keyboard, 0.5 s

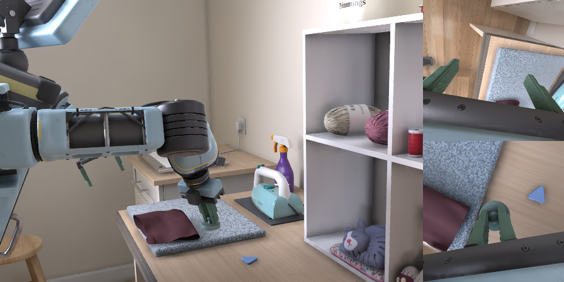R -20 415 1176, 23 92 31, 81 0 -59, 16. L -386 375 1543, 32 94 13, 88 -34 32, 110. Camera 523, -1 17 98, 100 4 0

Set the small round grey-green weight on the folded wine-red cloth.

R> a98 w38 q17 x16
